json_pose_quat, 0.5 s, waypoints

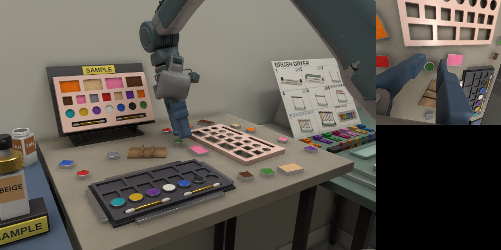R 534 -294 35, -32 0 -95, -75 61 25, 29. Base. Camera 132 315 291, 51 -80 -31, -84 -55 2
{"arm": {"position": [0.534, -0.294, 0.035], "rotation": [0.145, 0.437, -0.885, -0.072], "gripper": 0.029}, "base": [0.000, 0.000, 0.000]}

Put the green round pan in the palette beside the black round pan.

{"arm": {"position": [0.536, -0.295, 0.020], "rotation": [0.144, 0.437, -0.885, -0.071]}}
